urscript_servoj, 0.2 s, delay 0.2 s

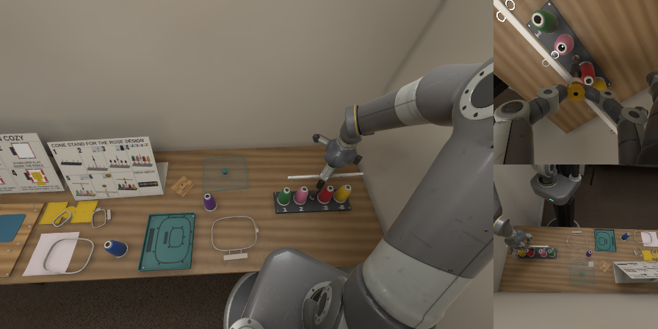R joints 2 27 15 118 -22 42 23, 519 92 270, 0 0 -100, 97 -23 0, 22, tips 0 -23 175, 30 104 171, 0 22 177, -30 103 173. Torso joints 905. Base. Head 26 57. Camera 3 187 981, 49 24 -84, 44 -90 0
servoj([0.0339, 0.4670, 0.2670, 2.0607, -0.3919, 0.7405, 0.4078])
rq_move(218)
set_thumb([0.000, -0.023, 0.175])
set_index([0.030, 0.104, 0.171])
set_middle([0.000, 0.022, 0.177])
set_ring([-0.030, 0.103, 0.173])
set_torso([0.905])
set_base([0.000, 0.000, 0.0000])
set_head([0.4504, 0.9997])

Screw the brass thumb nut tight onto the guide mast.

servoj([0.0047, 0.4623, 0.2304, 2.0610, -0.3626, 0.7394, 0.5375])
rq_move(208)
set_thumb([0.000, -0.027, 0.175])
set_index([0.030, 0.108, 0.168])
set_middle([0.000, 0.026, 0.178])
set_ring([-0.030, 0.107, 0.171])
set_base([0.000, 0.000, 0.0003])
